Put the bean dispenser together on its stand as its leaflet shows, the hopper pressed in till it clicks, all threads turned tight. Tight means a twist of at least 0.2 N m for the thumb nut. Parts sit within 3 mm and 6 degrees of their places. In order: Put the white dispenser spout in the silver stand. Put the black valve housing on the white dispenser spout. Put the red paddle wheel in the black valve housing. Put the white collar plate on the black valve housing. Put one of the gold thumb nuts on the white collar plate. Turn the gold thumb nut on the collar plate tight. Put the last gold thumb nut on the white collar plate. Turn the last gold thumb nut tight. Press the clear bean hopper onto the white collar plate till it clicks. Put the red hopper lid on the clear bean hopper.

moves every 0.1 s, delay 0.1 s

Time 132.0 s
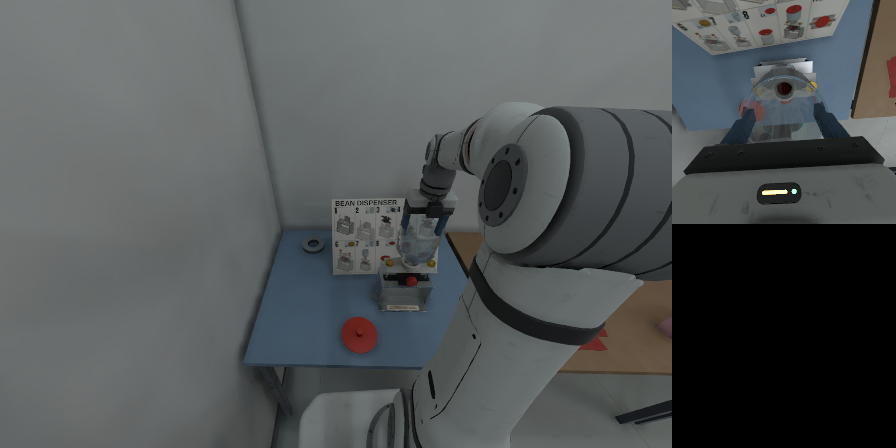C540 R554606364500600500600500495084e532520278

hold
hold
R500505500500500500514
R500508499
R500511500
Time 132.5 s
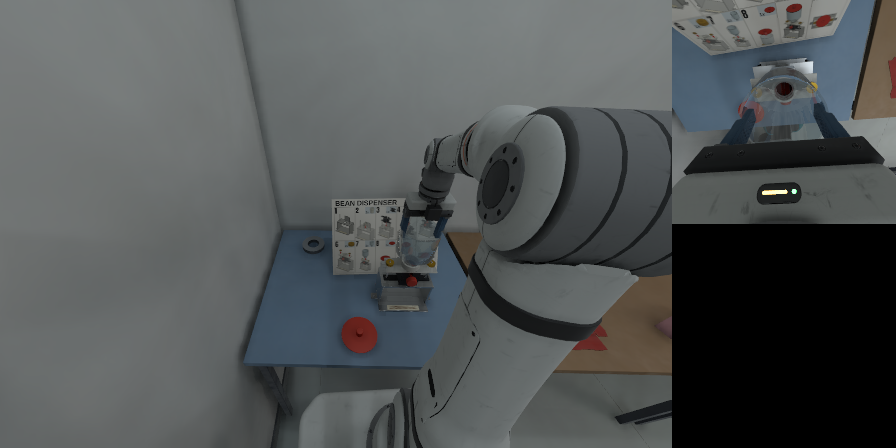C540 R554608364500600500600500495084e532520279

R501513500
R500513500499500500500
R500512500499500500503
R500509500
R500505499
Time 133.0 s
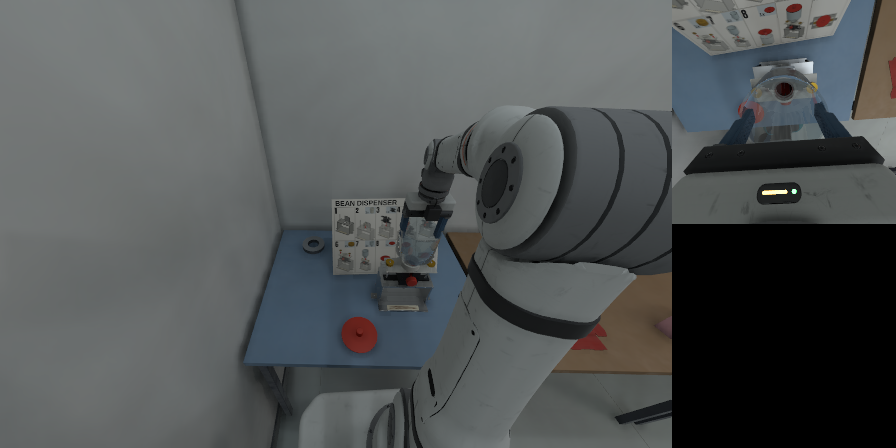C539 R554608364500600500600500495086e532520280

R500500499
R500496499
R500495499
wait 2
R500495499500500500490
hold
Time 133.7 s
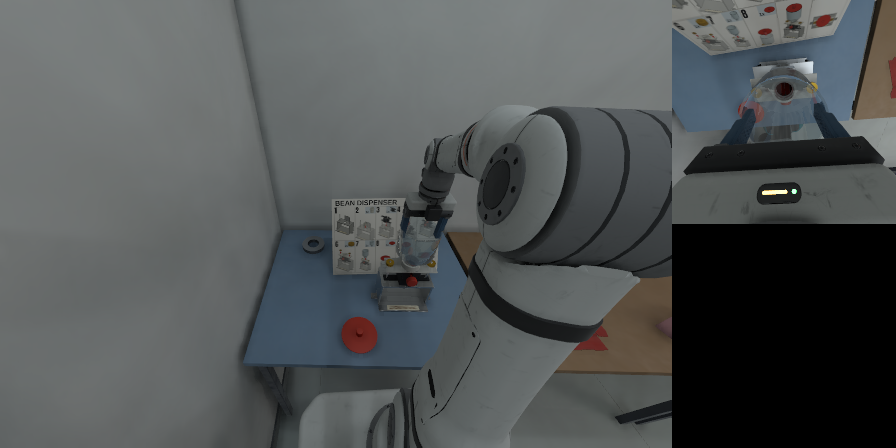C540 R554608364500600500600500495084e532520278

hold
hold
hold
hold
R500494500
